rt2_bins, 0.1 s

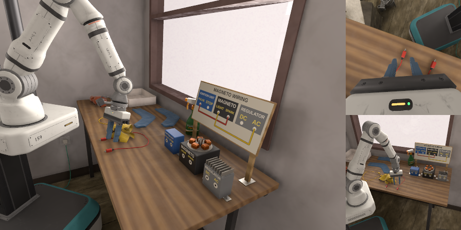R 425 80 61, -10 -29 -95, -94 34 0, 36. Base. Camera 863 -562 449, -25 90 -35, 96 29 5

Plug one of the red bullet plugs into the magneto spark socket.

0 128 127 125 128 128 130 172 128 128 128
